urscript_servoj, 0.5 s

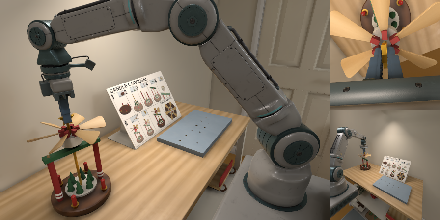R joints -32 35 -10 67 6 78 -46, 597 267 288, 1 0 -100, -93 36 -1, 8. Torso joints 546. Base. Camera 58 556 544, 51 -76 -40, -83 -56 -1
servoj([-0.5627, 0.6109, -0.1757, 1.1725, 0.1017, 1.3583, -0.8076])
rq_move(237)
set_torso([0.546])
set_base([0.000, 0.000, 0.0000])

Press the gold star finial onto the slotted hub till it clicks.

servoj([-0.5623, 0.6197, -0.1728, 1.1942, 0.1020, 1.3288, -0.8078])
rq_move(255)
set_base([0.000, 0.000, 0.0003])
